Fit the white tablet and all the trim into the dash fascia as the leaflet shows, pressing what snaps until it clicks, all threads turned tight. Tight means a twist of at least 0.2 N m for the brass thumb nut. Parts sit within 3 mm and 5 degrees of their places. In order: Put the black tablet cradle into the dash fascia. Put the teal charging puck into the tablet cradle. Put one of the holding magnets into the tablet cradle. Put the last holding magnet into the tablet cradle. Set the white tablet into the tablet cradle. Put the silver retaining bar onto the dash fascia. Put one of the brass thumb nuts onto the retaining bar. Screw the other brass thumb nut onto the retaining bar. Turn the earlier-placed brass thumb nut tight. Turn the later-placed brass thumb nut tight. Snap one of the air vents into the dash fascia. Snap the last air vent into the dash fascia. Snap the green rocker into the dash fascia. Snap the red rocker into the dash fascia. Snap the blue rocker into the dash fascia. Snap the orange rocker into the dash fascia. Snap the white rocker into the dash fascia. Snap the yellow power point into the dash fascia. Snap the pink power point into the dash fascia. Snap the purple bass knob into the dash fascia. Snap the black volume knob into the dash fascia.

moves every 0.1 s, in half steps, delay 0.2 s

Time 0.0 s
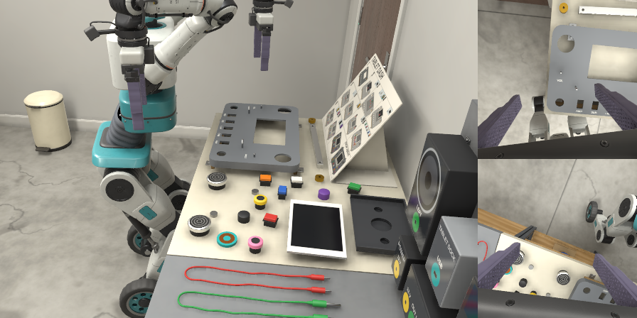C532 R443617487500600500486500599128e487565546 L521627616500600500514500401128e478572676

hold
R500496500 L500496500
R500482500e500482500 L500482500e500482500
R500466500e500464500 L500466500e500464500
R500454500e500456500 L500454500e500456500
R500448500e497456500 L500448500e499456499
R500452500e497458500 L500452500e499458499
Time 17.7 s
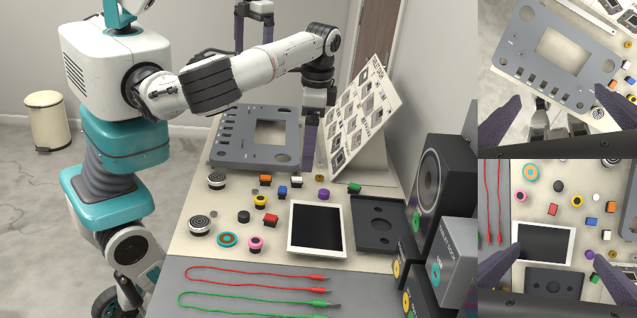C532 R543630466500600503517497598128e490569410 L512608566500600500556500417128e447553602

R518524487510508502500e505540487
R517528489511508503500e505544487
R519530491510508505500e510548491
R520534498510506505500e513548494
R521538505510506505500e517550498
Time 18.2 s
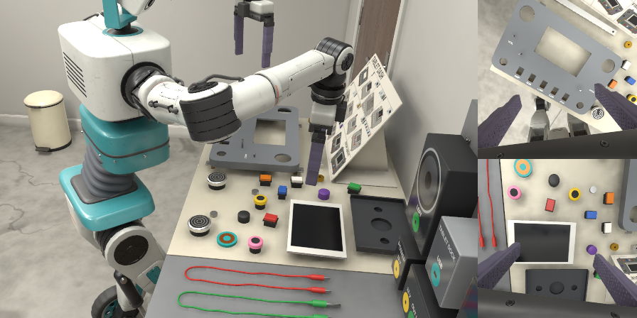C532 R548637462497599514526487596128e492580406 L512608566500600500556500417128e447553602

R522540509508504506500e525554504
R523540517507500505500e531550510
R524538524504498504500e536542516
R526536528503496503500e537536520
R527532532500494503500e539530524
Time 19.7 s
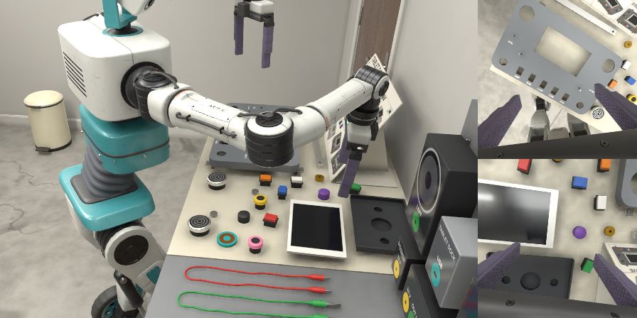C532 R570653479495600508516493598128e518595425 L512608566500600500556500417128e447553602

R517486501492498494500e511488515
R513490499494498497500e505484512
R510494499497500497500e503490506
hold
hold
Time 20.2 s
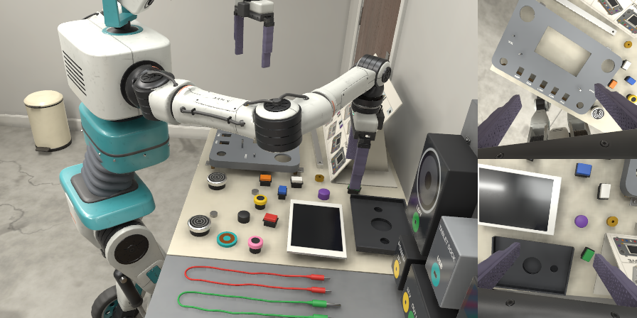C532 R575650479499600500514500599128e521592429 L512608566500600500556500417128e447554602

hold
hold
hold
L503500500
L507502502500504497500
L514506501500508492500
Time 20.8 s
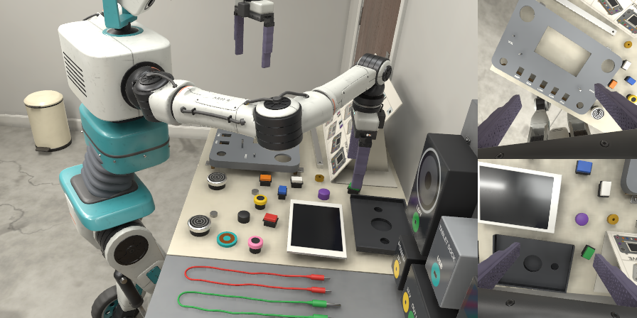C532 R576650480500600500514500599128e521592429 L512608566500600500556500417128e447553602

L521508502502512487500
L528508504503516486500
L537508504504522483500e494498505
L544508503502526479500e492496510
L547508504505530476500e492500512
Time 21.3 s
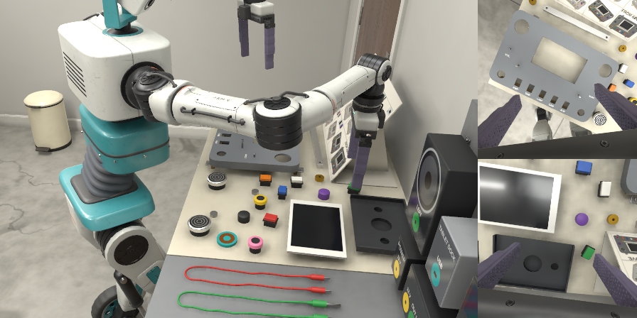C532 R576650480500600500514500599128e521592429 L517610567510600501546496411128e446554603

L552506504508536471500e492502515
L557502500510540469500e491504517
L560498494513544467500e492504518
L561494490516550464500e491502519
L560490483519554461500e488502522
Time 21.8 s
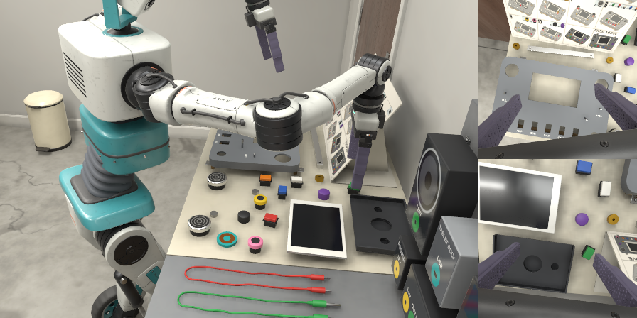C532 R576650480500600500514500599128e521592429 L532611567535594500512495401128e444554607

L556484476520558457500e486504523
L548476464525564456500e485506525
L539470454529566452500e485506525
L528464442531570448500e485504525
L522450442537572442500e483506526
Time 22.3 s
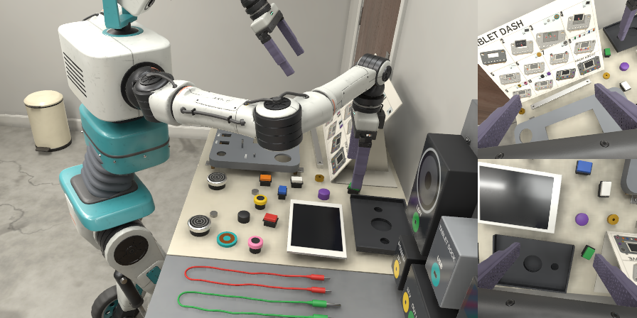C532 R576650480500600500514500599128e521592429 L547607560566574488459522411128e441556613

L521428451545570434500e482508527
L522406461550562427500
L513392464549556423500
L495392459550554422500
L474404454555552420500
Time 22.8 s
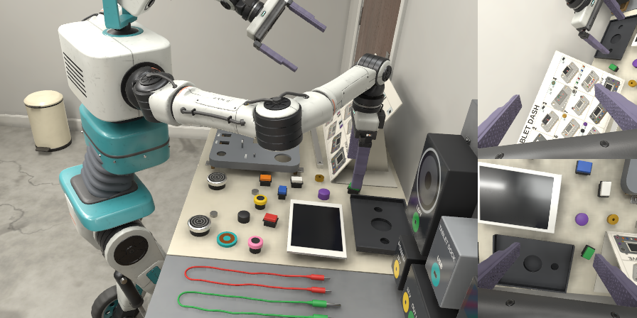C532 R576650480500600500514500599128e521592429 L553587547585536461450581467128e437557620

L453420448559552419500
L434438446560552421500
L419460447563552421500
L404486452564554422500
L397514461566554424500e485514522
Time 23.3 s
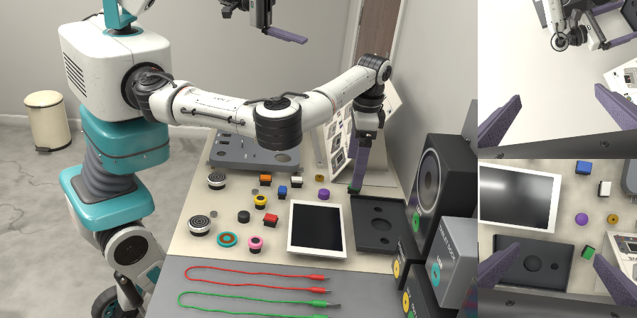C532 R576650480500600500514500599128e521592429 L541565533571505429523593529128e432560626

L395538474566554427500e485516522
L399562490567554431500e485512519
L403580507565554435500
L414594527565552441500
L423604546565552446500e484508515
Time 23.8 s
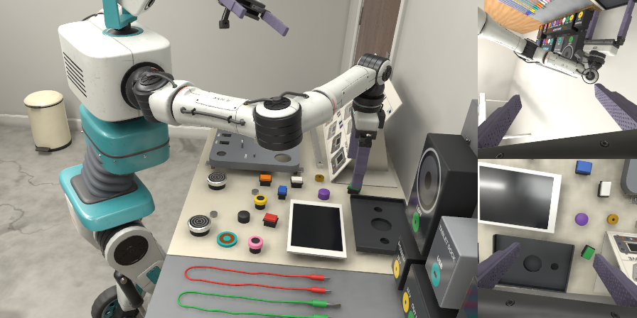C532 R576650480500600500514500599128e521592429 L510577527531524408592517535128e428563632

L433606564563552453500e487512515
L444604578561548460500e487510512
L453598591561546466500e485506511
L460588602559544470500e487504509
L468578608556542476500e488504508
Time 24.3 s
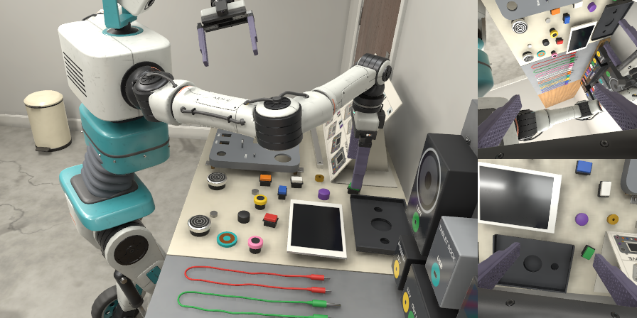C532 R576650480500600500514500599128e521592429 L493603543511562422594469488128e423566636

L477568611553538481500e490504507
L479556611550532487500e491504505
L481542607547528492500e491504505
L483532600541526495500e493502504
L487524593538522497500e493502504
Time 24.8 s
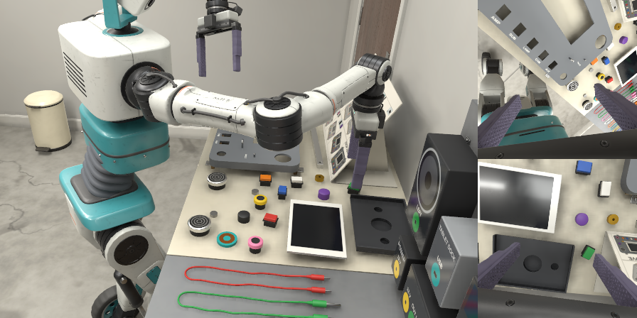C532 R576650480500600500514500599128e521592429 L486622573504591459574470440128e419568639

L489518583534518499500e494502503
L490510572530516500500e494500503
L490506560525512501500e496502504
L492502548520508501500e497502503
L494502538514506501500e496502501
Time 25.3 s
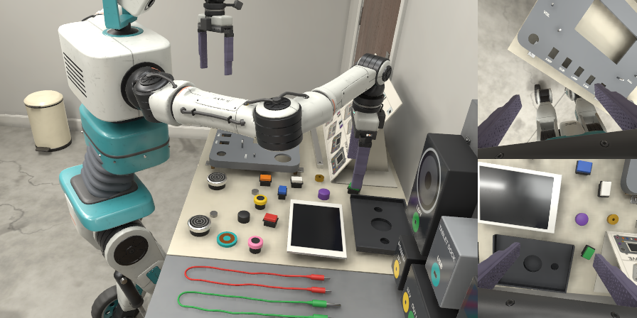C532 R576650480500600500514500599128e521592429 L482627597501600490560491420128e417569640

R500500500 L496500525510504502500e497500500
L498500513
hold
hold
R504496502500516500460 L499500499501502499500
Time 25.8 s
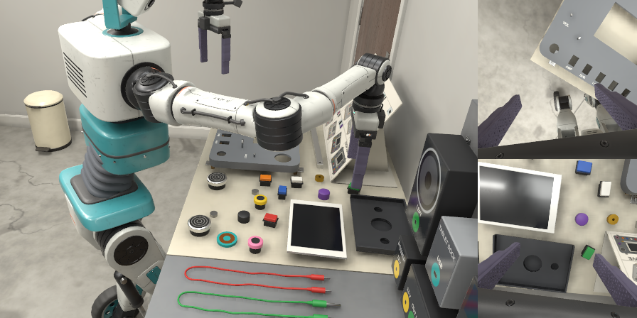C532 R576650480500600500514500599128e521592429 L481627604500600500556500417128e416569641

R508496503500536500460
R514500506500560500460
R520506507499578501460
R521510508500584500460
R521514508499586499460
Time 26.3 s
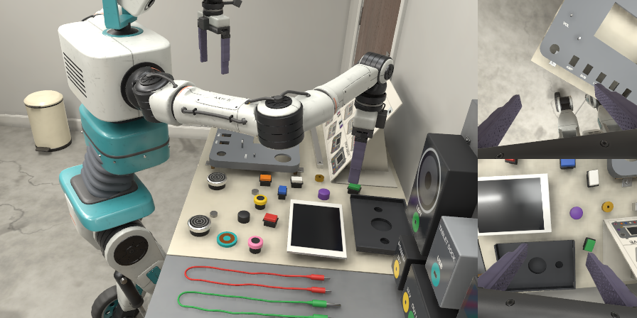C532 R578649481500600500547500588088e523591432 L481627604501600500556500417128e416569641

R521516508499588499460e512496519
R522516509500588500460e509492519
R521516508500588500476
R522516509500590497500
R522516509500590497500
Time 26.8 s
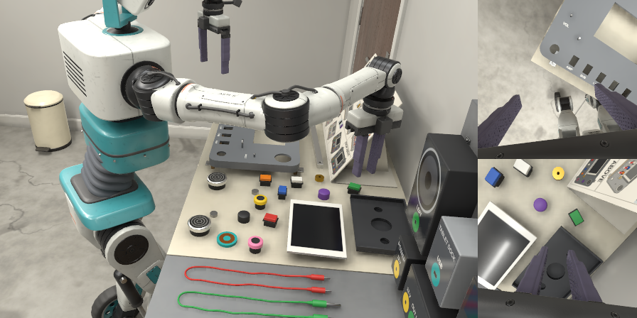C532 R584654483499600499597501524020e526591438 L481627604500600500556500417128e416569641

R521516508500588500500
R522518509500588500500
R522518509500588497500
R521518508500588497500
R521520508500588500500
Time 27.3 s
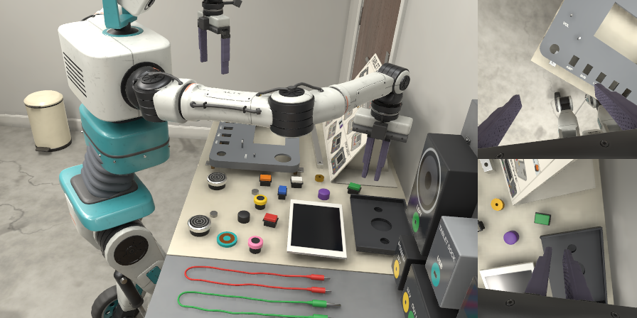C532 R591659486500600499576500435020e529592444 L481627604501600500556500417128e416569641

R522524509500588500500
R521524508499586499500e510504526
R517526506499576499500e506502522
R515528505500562497500
R511526503501538499500
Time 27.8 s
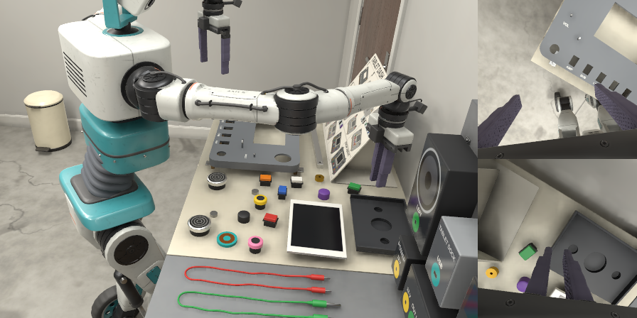C532 R596664488499600499512499401020e532594451 L481627604500600500556500417128e416569641

R506520503500518500500
hold
hold
hold
R500520500501500499500
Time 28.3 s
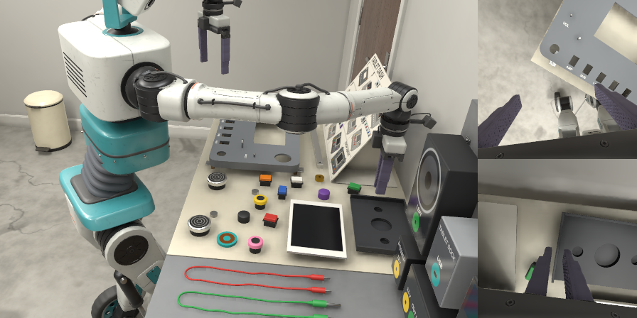C532 R598670488500600499486499401020e532596453 L481627604501600500556500417128e416569641

R501538499
R500538497
R500528500
hold
R500504500
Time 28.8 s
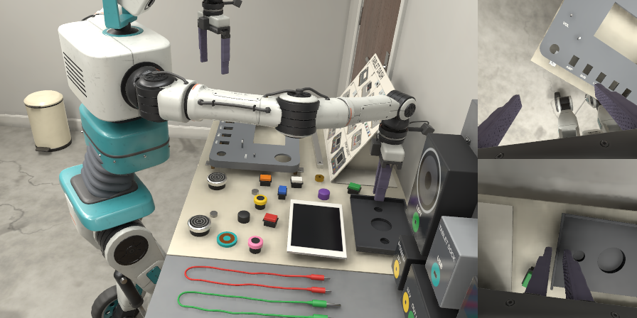C532 R598676488500600500486500401020e532599453 L481627604500600500556500417128e416569641

hold
hold
R500500500500500500480
hold
hold
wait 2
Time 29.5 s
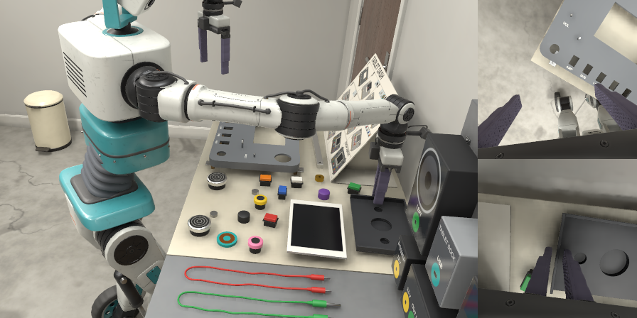C532 R598678488500600500486500401007e532599453 L481627604500600500556500417128e416569641

hold
R500496500
R499478499
R494456500
R474436502
R449424506
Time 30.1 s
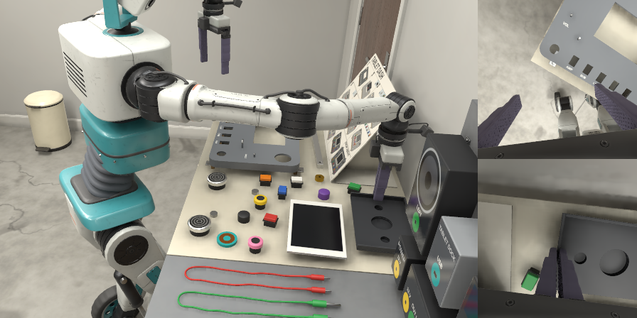C532 R597673488500600501486501401004e532597451 L481627604500600500556500417128e416569641

R418436508
R392458515
R385474534500500503500
R391480556e489488483
R409484581
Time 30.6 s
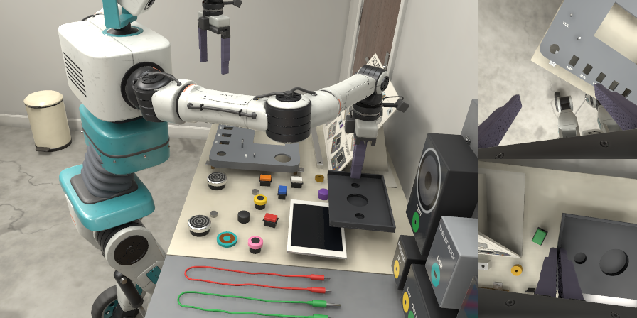C532 R571658494501600501486501401004e525592435 L481627604500600500556500417128e416569641

R425486601
R438490613500498503500
R451492618
R459492621500498500500e528480599
R462492621e522478607
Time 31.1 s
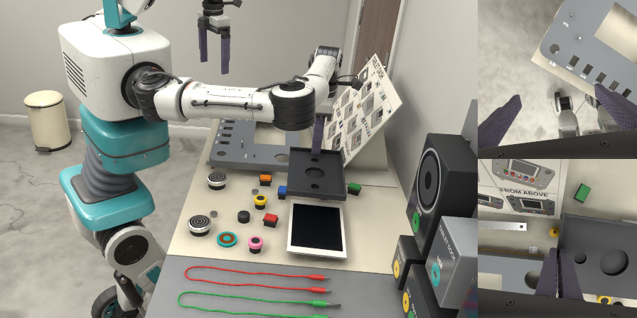C532 R555655520500600501486501401004e530589449 L481627604500600500556500417128e416569641

R463490623500498500500
R463490623
R463492620500498500500
R463492620
R462492621
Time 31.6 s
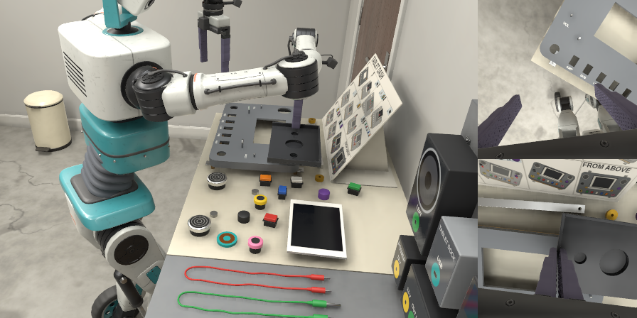C532 R544653558499600500488500401004e534585480 L481627604500600500556500417128e416569641

R463492620501498499500
R465496619
R467502612499498499500
R475520585
R485538555
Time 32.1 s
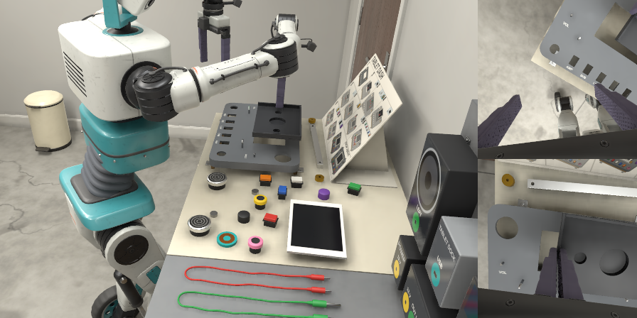C532 R535652588499600500489500401004e523586513 L481627604500600500556500417128e416569641

R496538525
R501524507
R501510501500500500500
hold
hold
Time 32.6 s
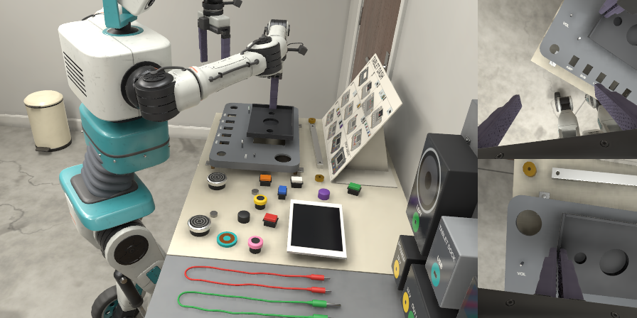C532 R532660596500600501489501401004e518591521 L481627604500600500556500417128e416569641

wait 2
R499512496497498500500
R496524493
R497522494
R499514499
R497506497
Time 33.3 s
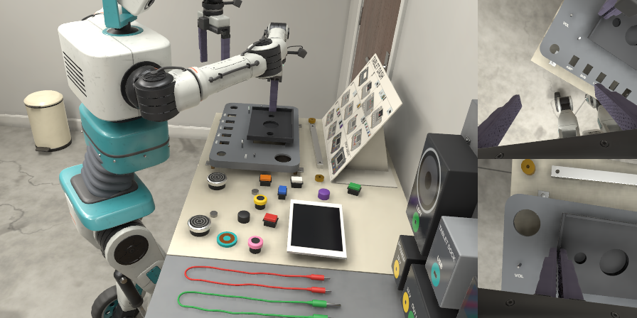C532 R532664595500600500490500400004e519593521 L481627604500600500556500417128e416569641

R499502496
R500504497
R500510497497498500500
R500510497
R500510497494500500500
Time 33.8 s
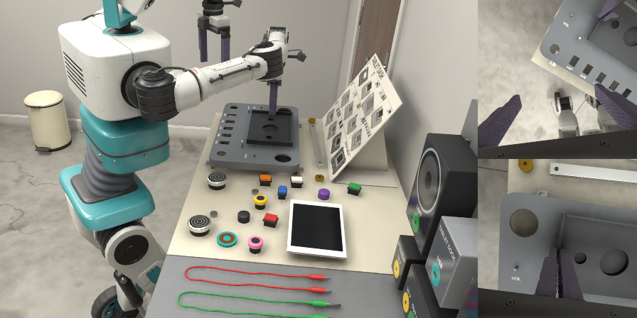C532 R532666595500600500490500400004e519594521 L481627604500600500556500417128e416569641

hold
hold
hold
R500500497500500500514 L499500499500500500460
L500500500500500500460
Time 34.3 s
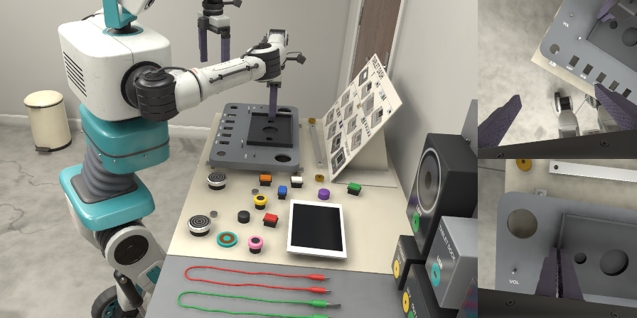C532 R532667595500600499490499400004e518595522 L481627604500600500556500417128e416569641

L500500500500500500460
L500500500501500501460
R499500499 L500500500501500501470
L500500500500500500500
R500498500
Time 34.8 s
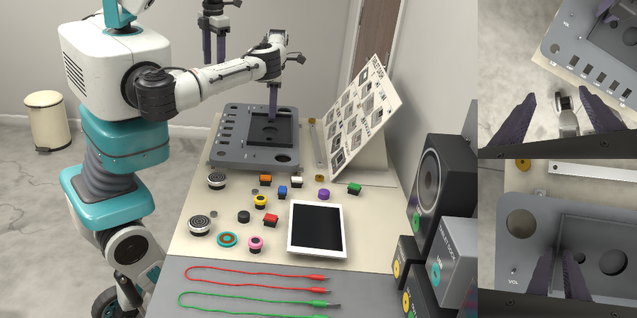C532 R532667594500600499490499400018e518595522 L481627604500600501556501417064e416569640

R502482496
R503466486
R513458458
R524458429 L500500497
R534468404 L509496486
